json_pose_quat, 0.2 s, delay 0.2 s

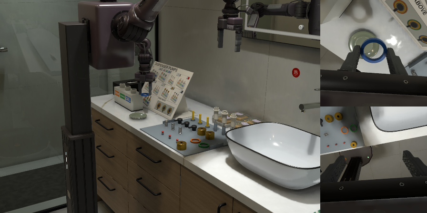R 460 -317 499, 0 0 -100, 0 -100 0, 110. L 392 387 139, 0 0 -100, 71 -71 0, 50. Base. Camera -519 -1685 746, 42 86 -29, 90 -44 0
{"right": {"position": [0.460, -0.317, 0.499], "rotation": [0.000, -1.000, 0.000, 0.001], "gripper": 0.110}, "left": {"position": [0.392, 0.387, 0.139], "rotation": [0.002, 0.924, 0.383, 0.002], "gripper": 0.050}, "base": [0.000, 0.000, 0.000]}

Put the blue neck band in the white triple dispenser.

{"left": {"position": [0.381, 0.487, 0.155], "rotation": [0.000, 0.924, 0.383, 0.002], "gripper": 0.048}}
